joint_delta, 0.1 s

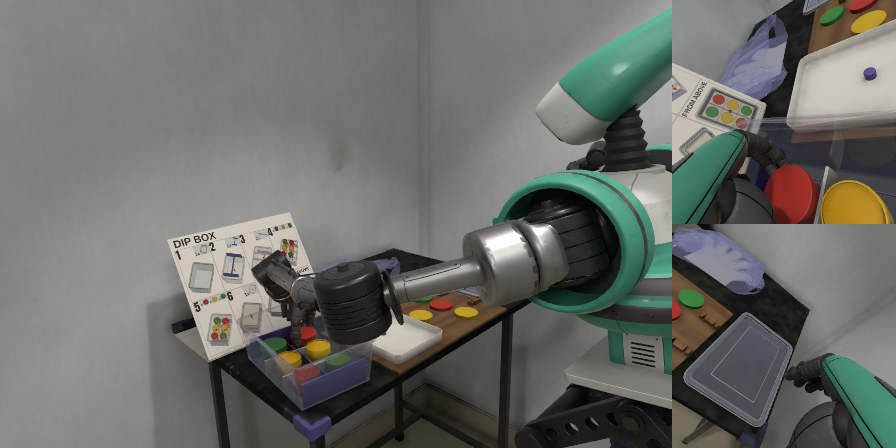R joints -32 57 64 140 74 -85 18, 354 -385 999, 1 0 -100, 100 1 1, 96, tips 15 -12 123, 21 106 124, 4 106 125, -13 107 122, -28 104 102. L joints 77 55 -76 73 106 -55 -48, 597 280 838, -1 -1 -100, -57 82 0, 53, tips 15 -14 124, 24 -82 125, 6 -82 125, -10 -40 62, -21 -39 56. Torso joints 226. Base. Camera -221 845 1341, 74 -62 -24, -65 -76 -5

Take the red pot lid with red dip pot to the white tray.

R501500502500502498500500t500500500i500500500m500500500r500500500l500500500 L533510476512513496510485t501480497i499512499m500512498r500500497l500499499 T499 B500500500
